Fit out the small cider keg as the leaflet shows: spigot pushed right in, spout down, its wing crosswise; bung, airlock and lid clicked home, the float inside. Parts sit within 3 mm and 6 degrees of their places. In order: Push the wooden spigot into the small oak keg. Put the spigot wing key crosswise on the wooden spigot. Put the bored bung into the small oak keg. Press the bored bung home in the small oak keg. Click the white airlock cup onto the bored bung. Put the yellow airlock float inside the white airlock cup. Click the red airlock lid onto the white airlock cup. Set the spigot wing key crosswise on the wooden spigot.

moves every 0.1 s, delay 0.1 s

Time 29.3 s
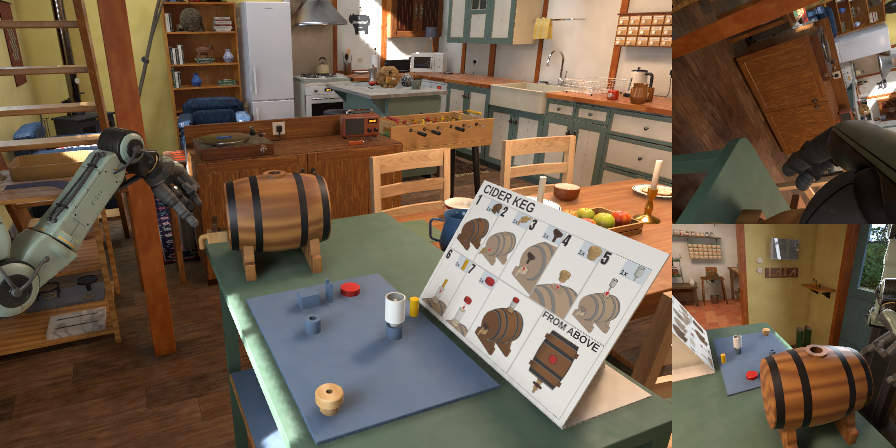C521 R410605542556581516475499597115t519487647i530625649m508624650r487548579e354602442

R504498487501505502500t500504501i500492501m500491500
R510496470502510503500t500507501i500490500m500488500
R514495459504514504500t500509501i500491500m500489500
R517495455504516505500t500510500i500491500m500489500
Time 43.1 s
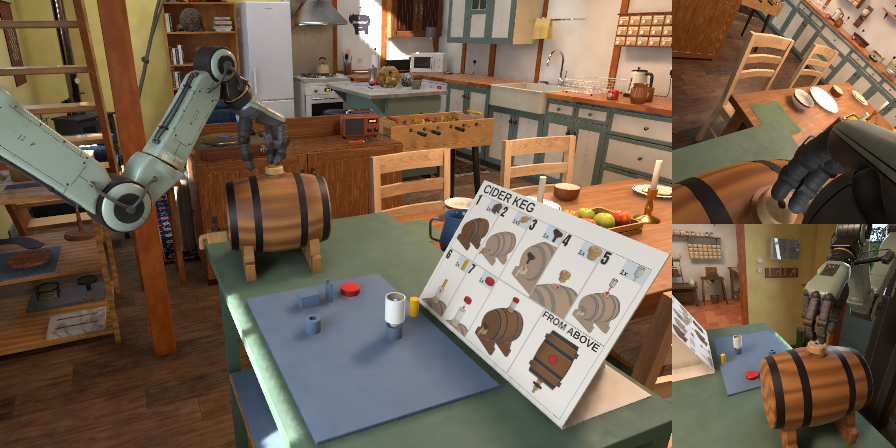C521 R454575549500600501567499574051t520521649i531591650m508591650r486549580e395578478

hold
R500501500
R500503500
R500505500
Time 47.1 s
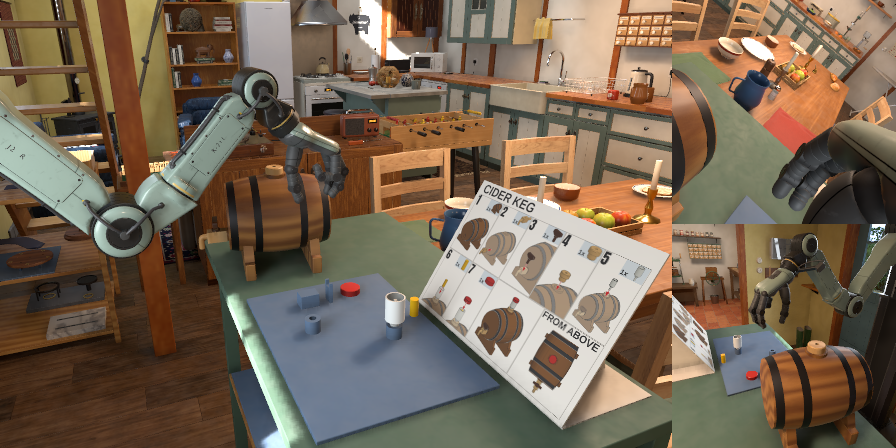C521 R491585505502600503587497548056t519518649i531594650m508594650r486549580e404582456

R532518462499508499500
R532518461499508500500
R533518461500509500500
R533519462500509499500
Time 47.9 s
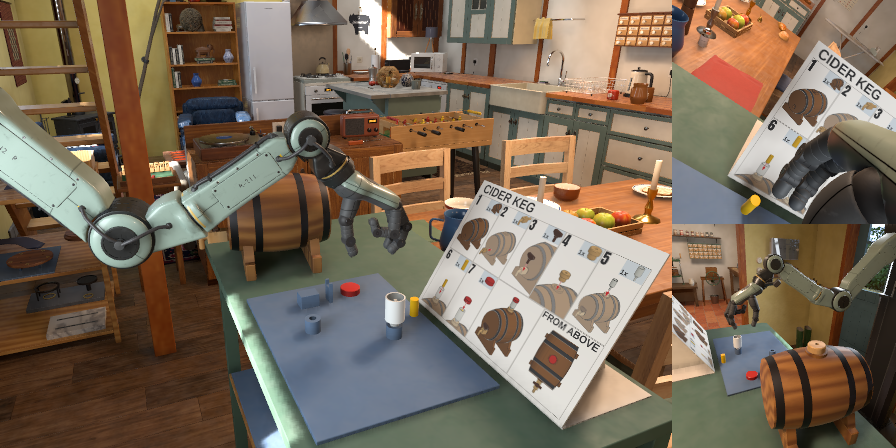C521 R519601471501600501597498524056t519518649i531594650m508594650r486549580e413578443

R524526472499507499500
R515527483499504499500
R506524494500502499500
R501515499
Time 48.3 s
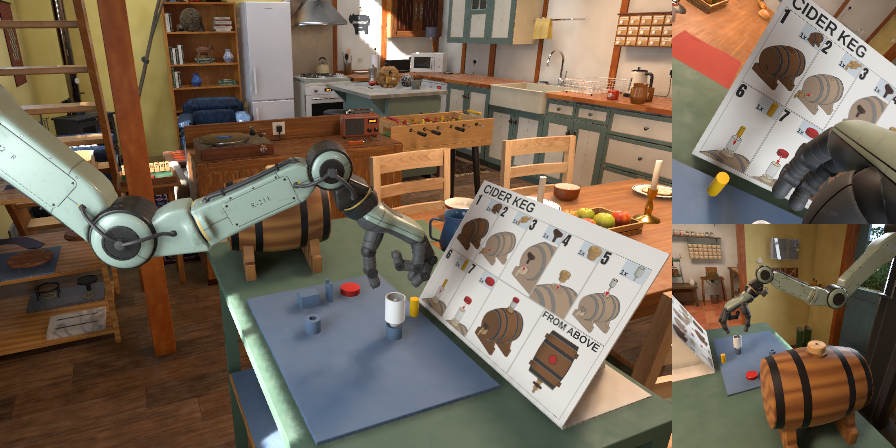C521 R527613462501600501598499517056t519518649i531594650m508594650r486549580e414578440

hold
hold
hold
R501505500t500501500i500499500
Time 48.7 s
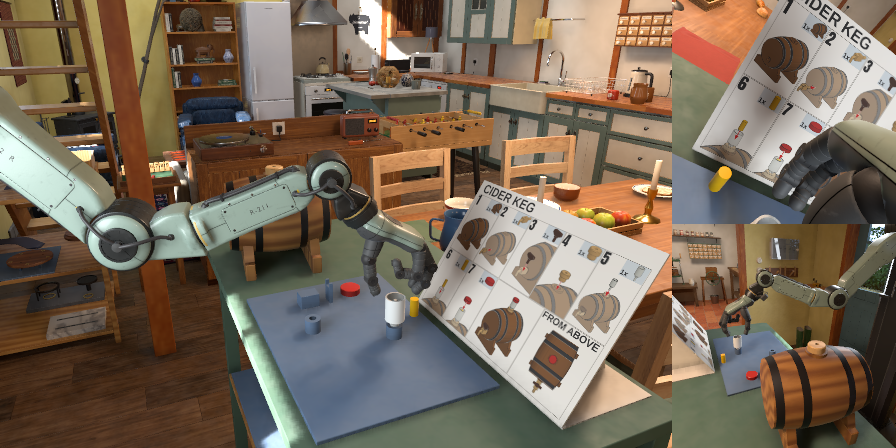C521 R526614462502600501598498517056t519518649i531594650m508594650r486549580e414578440

R501511500t500503500i500498500m500498500
R500515500m500499500
R500515500500500501500t500508499i500496499m500496499r500500498
R500514500t500502500i500497500m500497500r500500501
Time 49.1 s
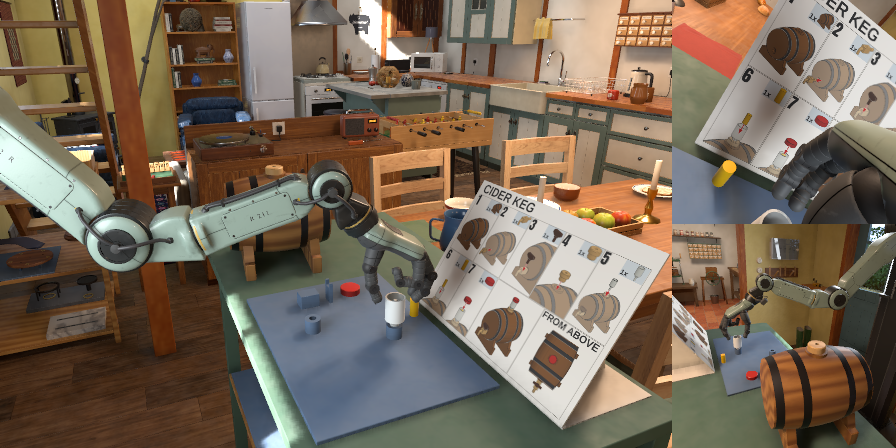C521 R527620462501600501598499517050t520522648i531591650m508592650r486549579e413578440

R500511500t500503500i500497500m500498500r500499500
R499507500t501509499i499494499m500495499r500500498
Rt500499500i499500500m500499500r500500501
Ri500502500r500500501
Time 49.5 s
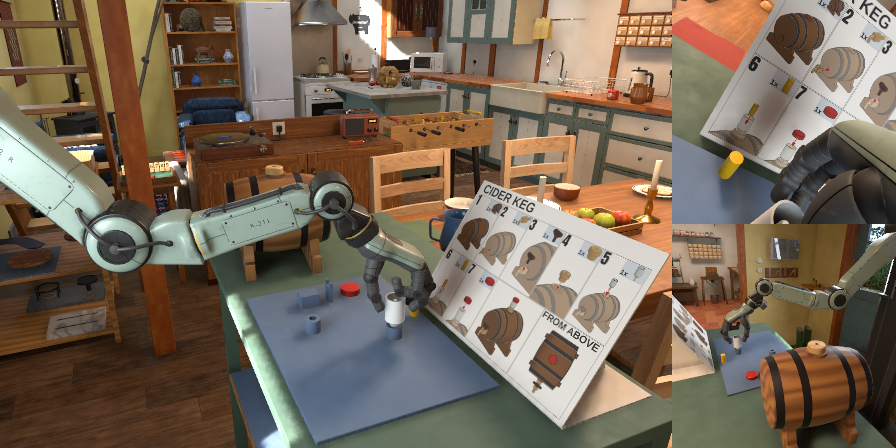C521 R527623462501600501598499517039t520529648i530586649m508587649r486548578e413579440

Rt499498501i501500501m500500501
Rt500503500i501496500m500496500
Ri500495500m500495500
Rt500505500i500494500m500495500
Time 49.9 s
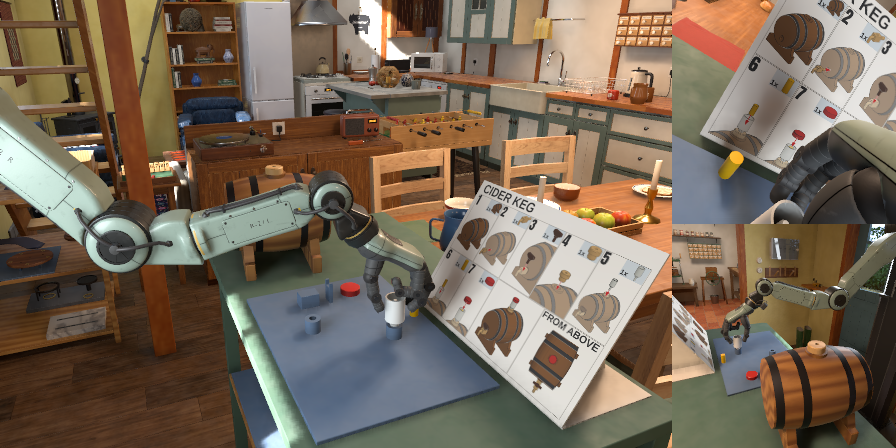C521 R527623462501600501598499517039t520527648i531585650m508585650r486548580e413579440

Ri500495500m500495500
Ri500495500m500495500
Rt500499500i500495500m500495500
Rt500503499i500498499m500499499
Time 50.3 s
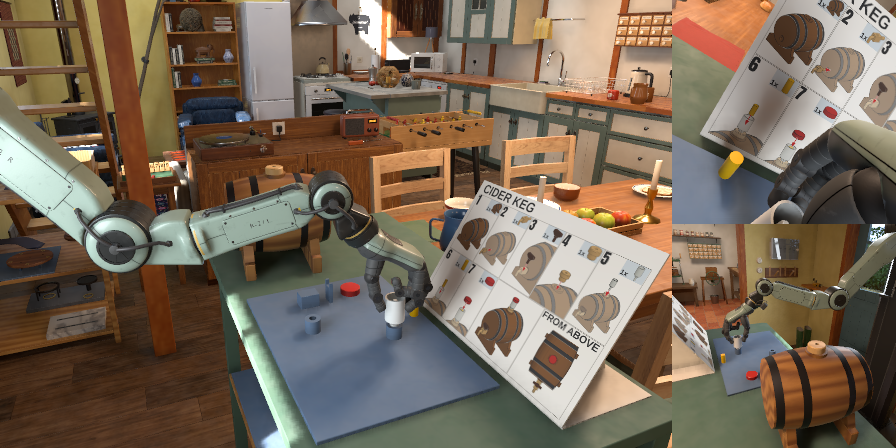C521 R527623462501600501598499517032t519529649i531579650m508580650r486548580e413579440

Rt501512497i499496498m500497498r500501497
R500500500t502520495i499494498m499494497r500500496
R500498500t502521495i499492498m499492497
R500489500t502519496i499491498m499491497r500500497
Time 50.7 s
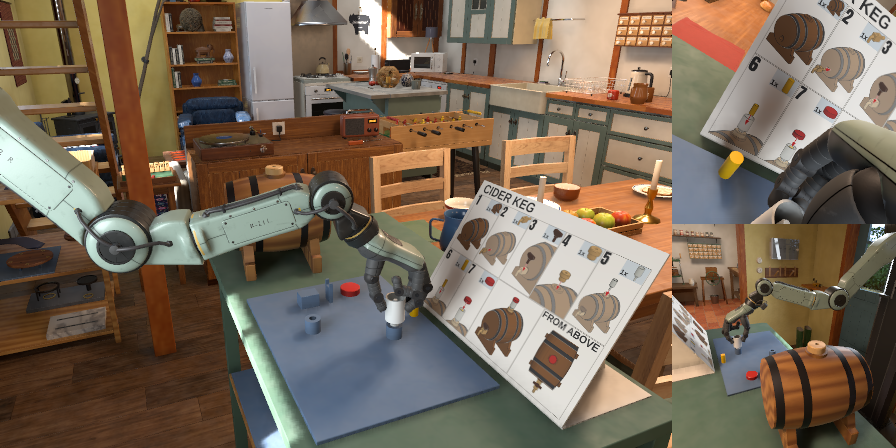C521 R527623462501600501598499517029t520532648i531580650m508580649r486548576e413579440

R500479500t501518496i498490498r500500497
R500477500r500500497
R500480500m500491497r500501497
R500488500i499490497r500501497
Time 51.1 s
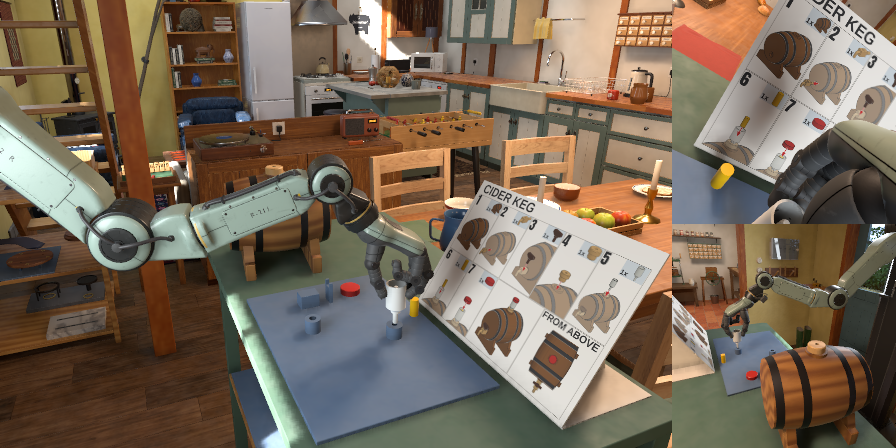C521 R526614462501600501598499517029t519532648i530579650m507580649r486549572e414578440

hold
R500500500r500501497
hold
R500497501t502523494i498489497m500490497r500501498
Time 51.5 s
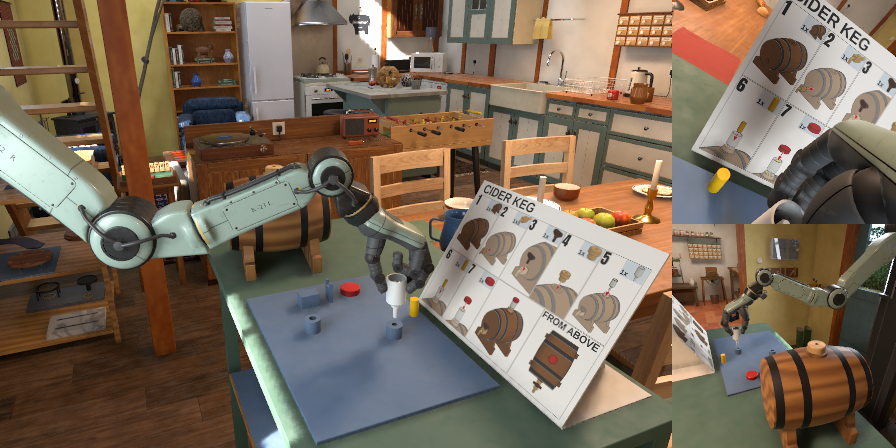C521 R527613462501600501598499517029t519532648i531579650m508580649r486550569e415577440

R498485503500499500500t504533488i498483495m500484494r500501499
R494471508500498500500t504535487i498482494r500501499
R486466519500496500500t504536487i497480494m499482493
R478469530500494500500m499481493
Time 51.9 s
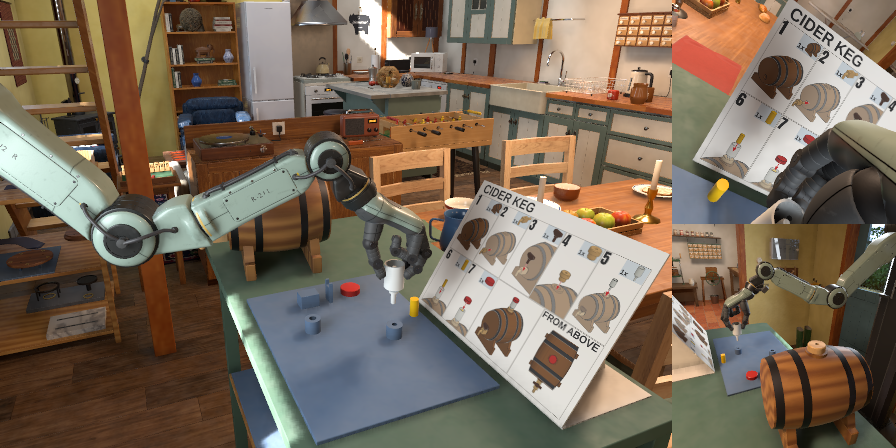C521 R524603466502600501598498520027t519533648i532578650m508580649r486551568e415577442

R473474537500493500500
R471478540500492501500
R470480541500491501500
R470480540500491501500
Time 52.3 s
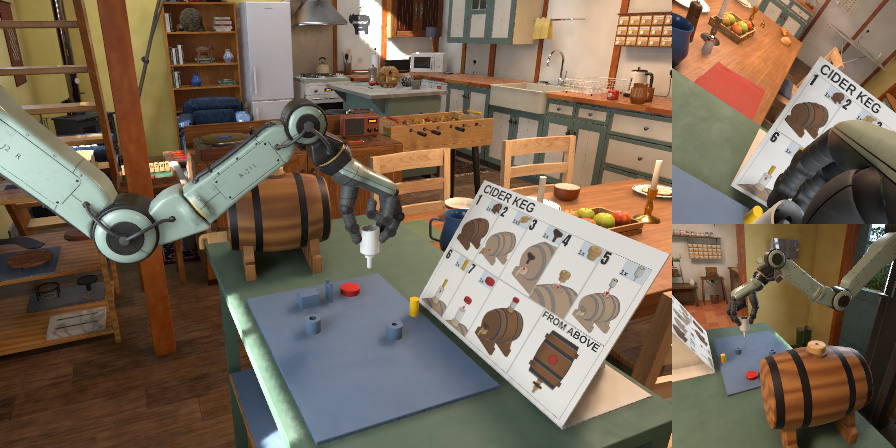C521 R512592483502600501595498532027t519532648i531578650m508579650r486551568e412578448

R470479540500492501500
R470479541500492501500
R470479542500491501500
R471480541500491502500
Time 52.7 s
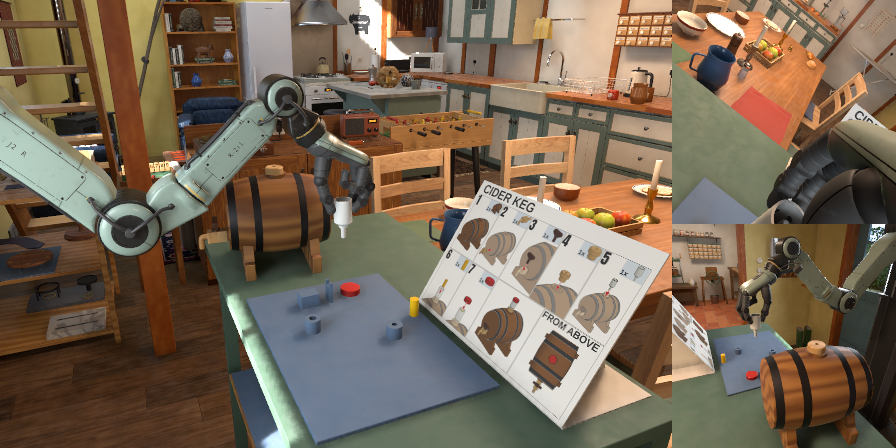C521 R499583501502600501590498543027t519532648i531578650m508579650r486551568e409578456

R471479541500491502500
R470479541501491501500
R470480540501492501500
R471480540500492501500
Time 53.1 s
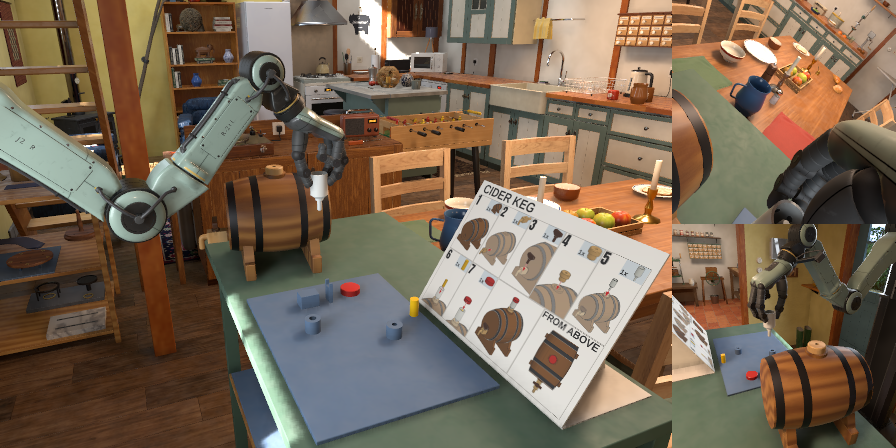C521 R486574519500600501584499555027t519532648i531578650m508579650r486551568e408575465

R471479540500491500500
R471479540501491500500
R471479539501492501500
R471480539500492501500
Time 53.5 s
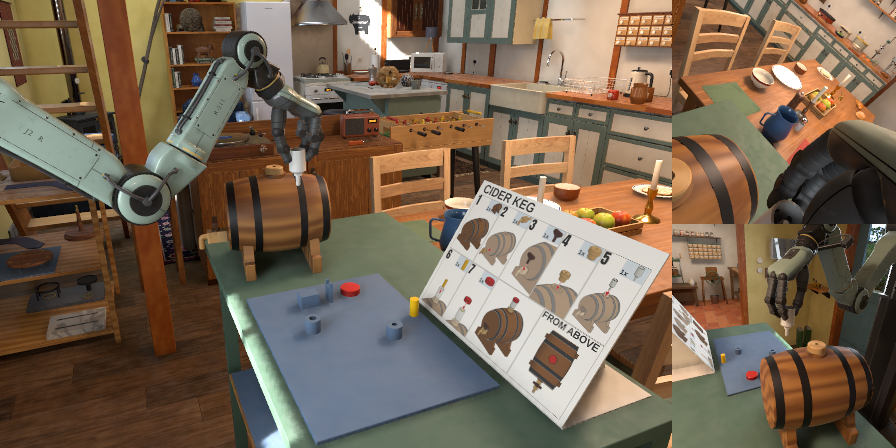C521 R473565537500600502576499565027t519532648i531578650m508579650r486551568e407570476

R471481539500492501500
R472483538500492501500
R479492530500494500500
R487502520501496500500
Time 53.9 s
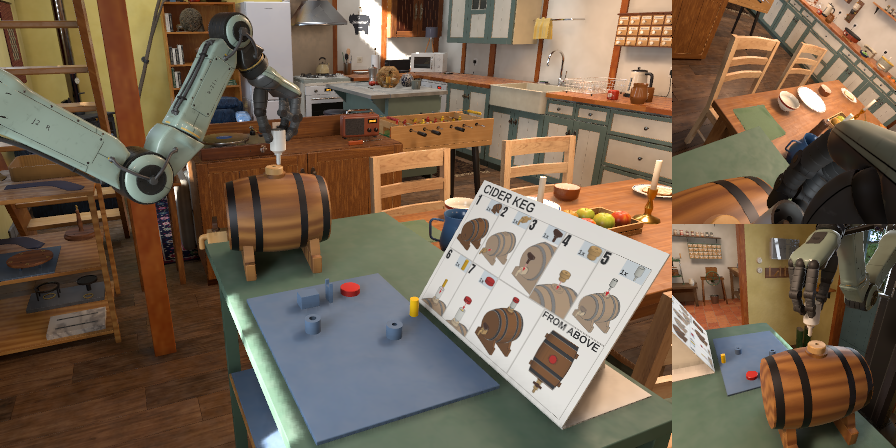C521 R461558553500600501568500573027t519532648i531578650m508579650r486551568e404565486

R494504509
R498502502
hold
hold
